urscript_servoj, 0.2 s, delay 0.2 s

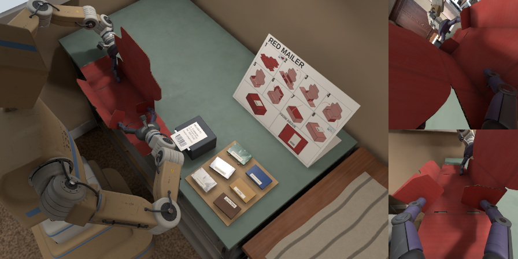R joints 52 30 -70 95 -34 13 135, 368 41 802, -1 95 -32, 100 1 0, 111, tips 0 -64 146, 0 64 147. L joints 80 52 -106 64 -22 71 83, 446 249 825, -3 -95 -32, -64 26 -73, 76, tips 0 69 145, 0 -23 148. Torso joints 387. Base. Camera 127 -764 1985, 29 45 -84, 84 -54 0
servoj([0.9008, 0.5193, -1.2266, 1.6596, -0.5919, 0.2258, 2.3563]) # right
rq_move(30) # right
set_thumb([0.000, -0.064, 0.146]) # right
set_index([0.000, 0.064, 0.147]) # right
servoj([1.3976, 0.9017, -1.8571, 1.1210, -0.3823, 1.2325, 1.4417]) # left
rq_move(101) # left
set_thumb([0.000, 0.069, 0.145]) # left
set_index([0.000, -0.023, 0.148]) # left
set_torso([0.387])
set_base([0.000, 0.000, 0.0000])

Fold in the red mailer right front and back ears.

servoj([0.8500, 0.5935, -1.2190, 1.6735, -0.5304, 0.2891, 2.3266]) # right
rq_move(28) # right
set_index([0.000, 0.064, 0.146]) # right
servoj([1.3864, 0.9031, -1.8642, 1.1179, -0.3702, 1.2207, 1.4197]) # left
rq_move(54) # left
set_thumb([0.000, 0.094, 0.133]) # left
set_base([0.000, 0.000, 0.0005])
